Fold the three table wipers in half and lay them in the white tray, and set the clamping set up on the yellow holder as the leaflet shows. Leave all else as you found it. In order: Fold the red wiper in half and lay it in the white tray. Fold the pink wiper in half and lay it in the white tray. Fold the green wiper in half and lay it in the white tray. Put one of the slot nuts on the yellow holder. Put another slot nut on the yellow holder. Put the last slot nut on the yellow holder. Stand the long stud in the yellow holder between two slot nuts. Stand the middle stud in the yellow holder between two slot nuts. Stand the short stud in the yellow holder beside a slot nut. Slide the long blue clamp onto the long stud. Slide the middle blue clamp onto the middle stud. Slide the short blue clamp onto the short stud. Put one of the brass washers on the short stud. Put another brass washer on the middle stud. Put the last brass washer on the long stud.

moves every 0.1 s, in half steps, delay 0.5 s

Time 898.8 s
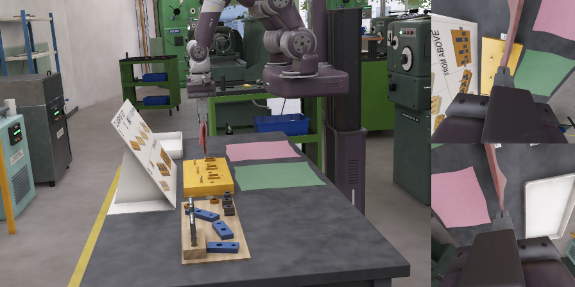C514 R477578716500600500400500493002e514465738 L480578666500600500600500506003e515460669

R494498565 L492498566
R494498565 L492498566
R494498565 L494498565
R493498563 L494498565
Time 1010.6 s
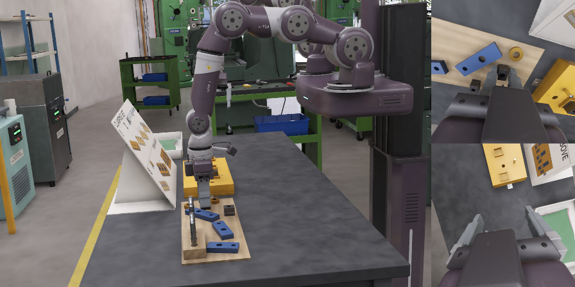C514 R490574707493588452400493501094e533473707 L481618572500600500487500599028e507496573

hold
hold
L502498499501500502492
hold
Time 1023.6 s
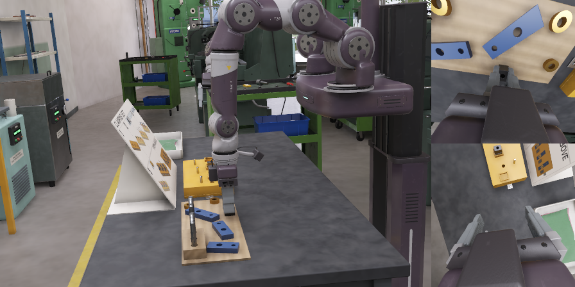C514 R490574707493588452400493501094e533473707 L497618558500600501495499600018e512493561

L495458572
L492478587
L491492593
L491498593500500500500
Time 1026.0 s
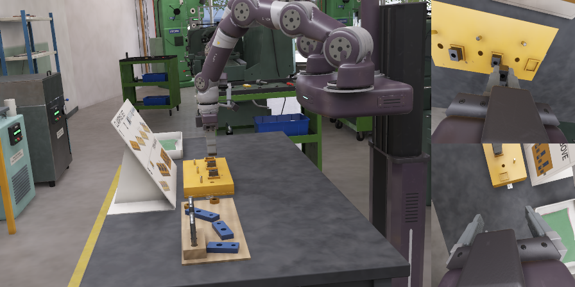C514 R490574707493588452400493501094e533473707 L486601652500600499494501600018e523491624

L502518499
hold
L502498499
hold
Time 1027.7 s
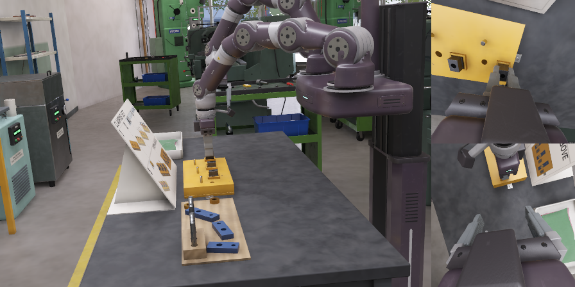C514 R490574707493587452400493501094e533473707 L484609669500600500494500600018e524508632

L503506497
L503498497
hold
hold
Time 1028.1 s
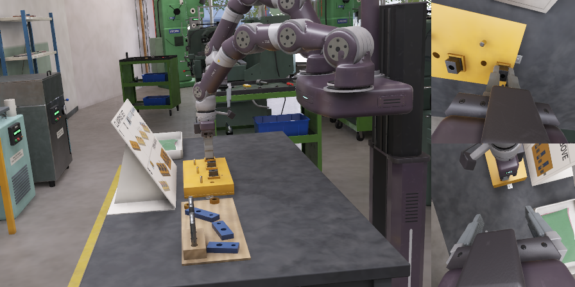C514 R490574707493587452400493501094e533473707 L484611669500600500494500600018e524510632

hold
hold
hold
L500498497500500500510
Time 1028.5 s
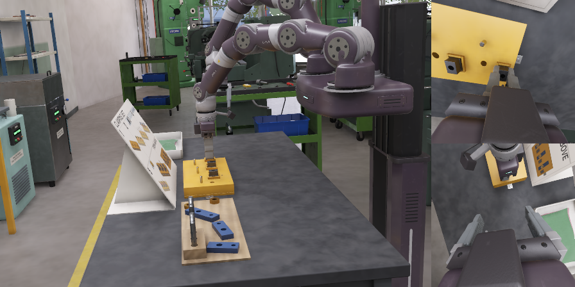C514 R490574707493587452400493501094e533473707 L484611669500600500494500600018e524510632

hold
hold
hold
hold
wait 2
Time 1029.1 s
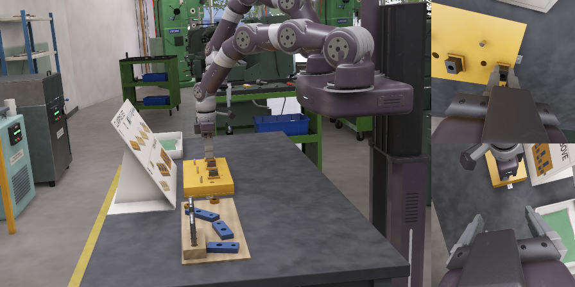C514 R490574707493587452400493501094e533473707 L484611669500600500494500600024e524510632

hold
L503498497
hold
L503496497
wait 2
L502486499
L502472496
L502460483
L503456466
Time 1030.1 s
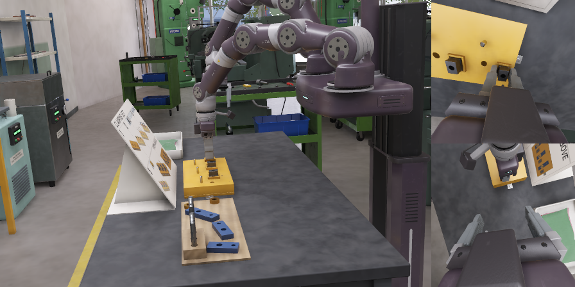C514 R490574707493587452400493501094e533473707 L484611669500600500494500600028e524510632

L501460442
L501470419
L503480407
L503484404
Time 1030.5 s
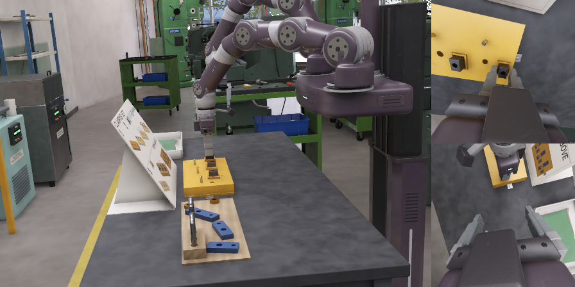C514 R490575707493587452400493501094e533473707 L484607669500600500494500600028e524508632

L503484404499500498500
L503486404
L502486405
L501486403499500498494
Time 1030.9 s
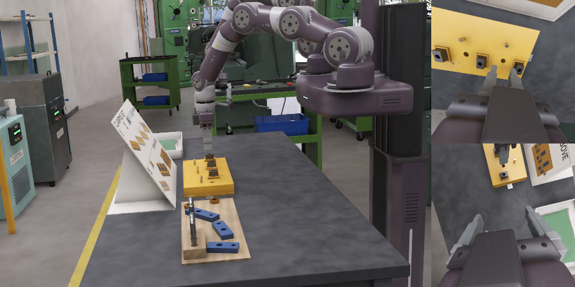C514 R490574707493587452400493501094e533473707 L484600656499600501494499600028e523495626

L501486403
L502488402
L503488404
L503486404
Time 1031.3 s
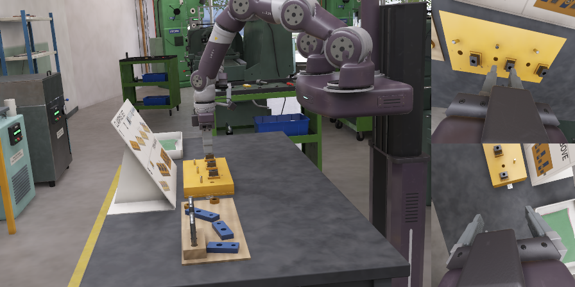C514 R490574707493587452400493501094e533473707 L484598636500600501494499600028e521486615

L502486405
L501486403
L501488403
L501488403
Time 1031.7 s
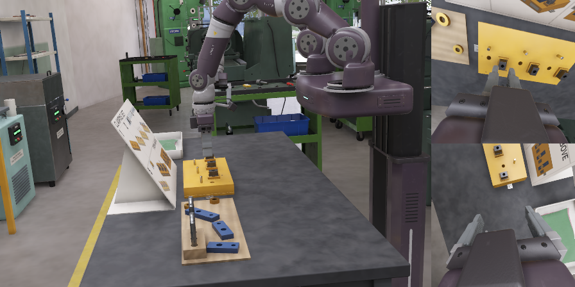C514 R490574707493587452400493501094e533473707 L484595616500600501494499600022e519480604

L502488405
L502486405
L502486405500500500500
L501488403
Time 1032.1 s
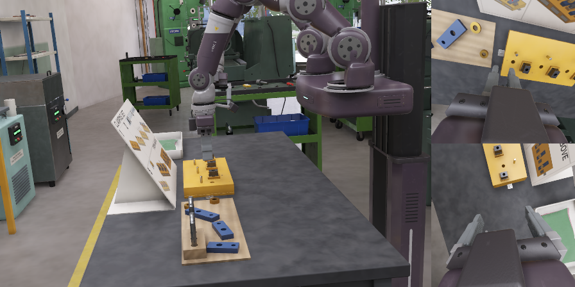C514 R490574707493587452400493501094e533473707 L484592596500600501494499600022e519475591

L501488403
L499488405
L496486404
L495488403
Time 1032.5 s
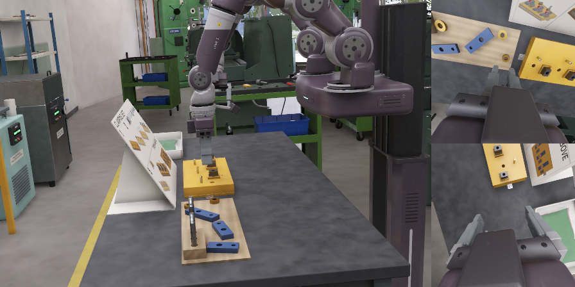C514 R490574707493587452400493501094e533473707 L484590577500600501494499600022e520473578

L491490404
L488490404
L483490405
L480492407
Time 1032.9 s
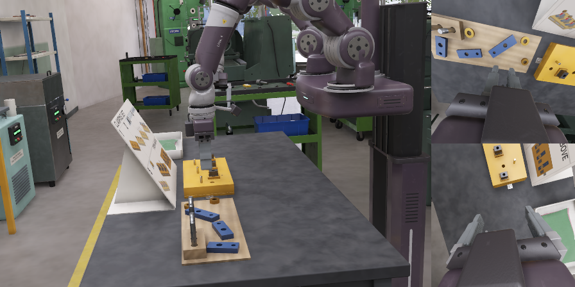C514 R490574707493587452400493501094e533473707 L484587557500600501494499600022e521472566

L479492409
L479494409
L481500420
L483506436
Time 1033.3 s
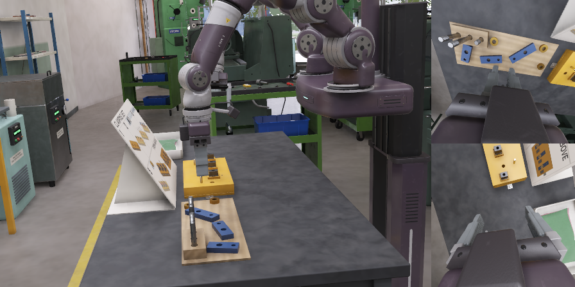C514 R490574707493587452400493501094e533473707 L482585537500600501494499600022e523474554

L491516461
L499522483
L500514497
L501504502
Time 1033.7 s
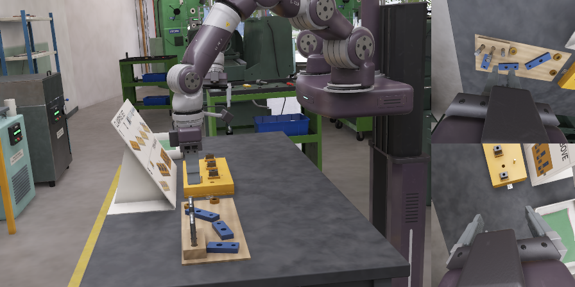C514 R490574707493588452400493501094e533473707 L477584518500600501494499600022e523480544

hold
hold
hold
hold
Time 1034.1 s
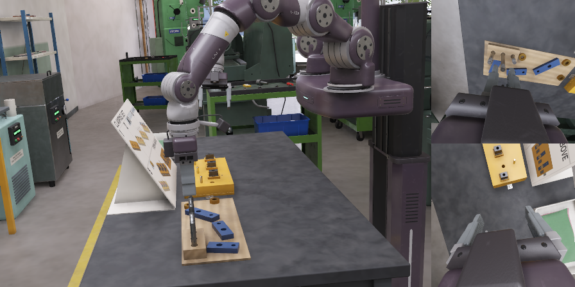C514 R490574707493588452400493501094e533473707 L476588511501600501494499600022e522487539

hold
L501498502
L503498503
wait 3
L503504500
L503510500
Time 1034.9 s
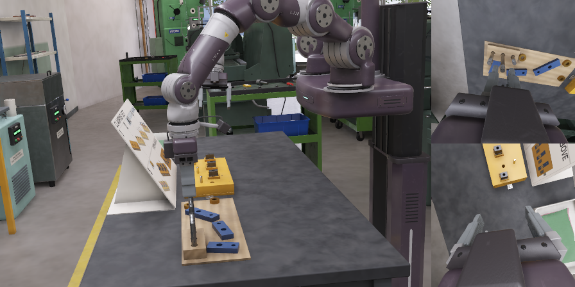C514 R490574707493588452400493501094e533473707 L476588511500600500494500600022e521487539

L504518499
L504524499498498501500
L503526500
L503524500
L502518499
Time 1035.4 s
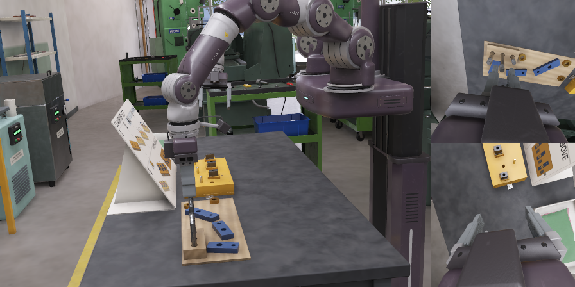C514 R490574707493588452400493501094e533473707 L476588511500600500494500600022e521487539

L503514500
L501508502
hold
hold
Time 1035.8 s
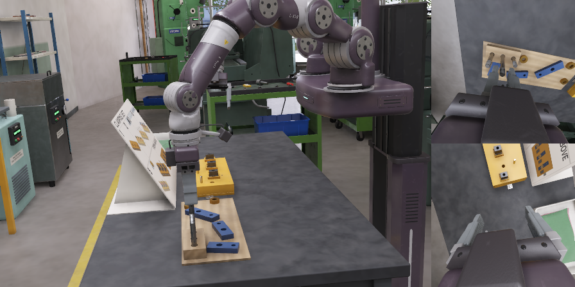C514 R490574707493588452400493501094e533473707 L476593511500600500493500600022e521490539

L503498500500500500492
hold
L503498500500500500493
L503498500500500500494
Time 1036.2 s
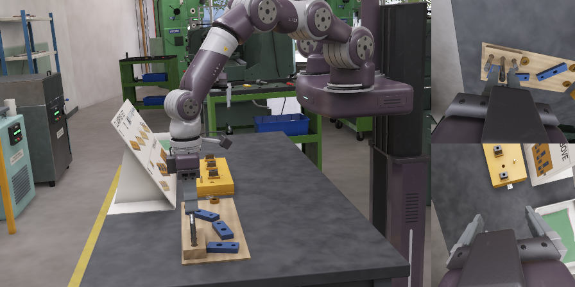C514 R490574707493588452400493501094e533473707 L476597511500600500493500600022e520493538

hold
hold
L503498500500500500495
hold
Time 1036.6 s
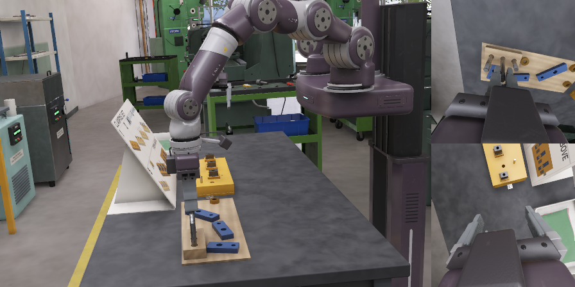C514 R490574707493588452400493501094e533473707 L476597511500600500493500600014e520493538

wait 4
L501484502
L501470502
L502454499
L503442500
L509426508
L519422520
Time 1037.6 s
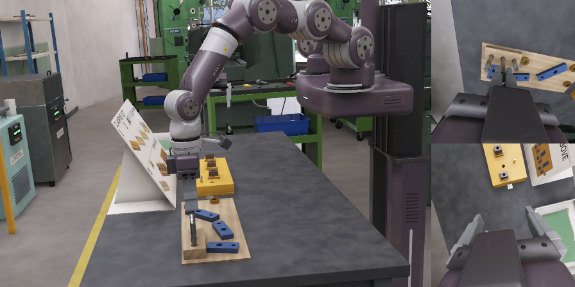C514 R490574707493588452400493501094e533473707 L476597511500600500493500600011e520493538

L536440538
L552466556
L551486572
L539494582
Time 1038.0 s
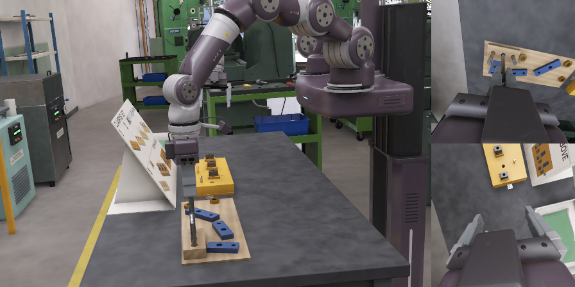C514 R490574707493588452400493501094e533473707 L476587511500600500493500600011e522487539

L523500587
L511502592
L504502593
L501500592
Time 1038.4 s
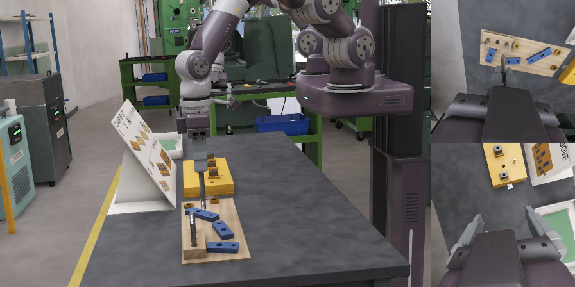C514 R490574707493588452400493501094e533473707 L484576520499600499493501600011e528473545

L501500592
L500500591
L500500591
L500502591503502500500
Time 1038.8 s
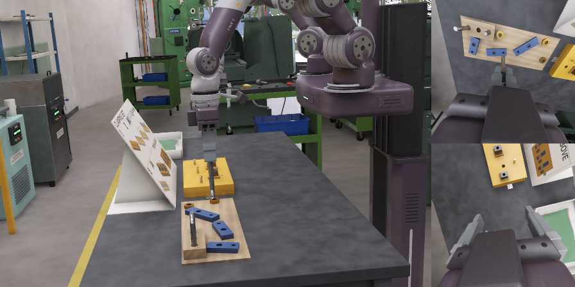C514 R490574707493588452400493501094e532473707 L488577539500600499493501600011e529466555

Re500502500 L498502592e490496550
L498502592e491498552
L500502591e494502552
L500502591
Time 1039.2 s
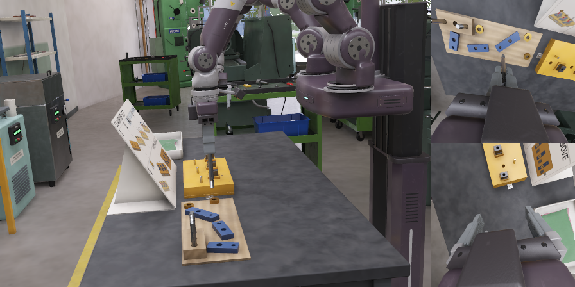C514 R490574707493588452400493501094e532473707 L487577558500600499493501600011e528464566

L497500591
L497502591
L500502591
L498500592501500502500
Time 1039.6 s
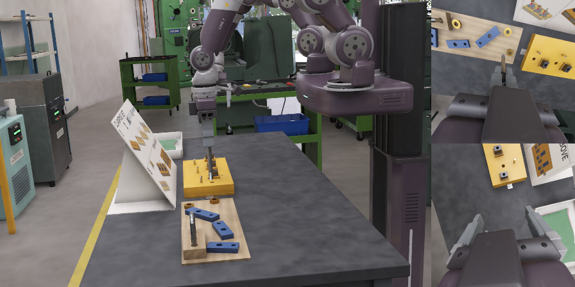C514 R490574707493588452400493501094e533473707 L486577578500600500494500600011e527463576

L500500591
L498502592
L499502589
L499502589
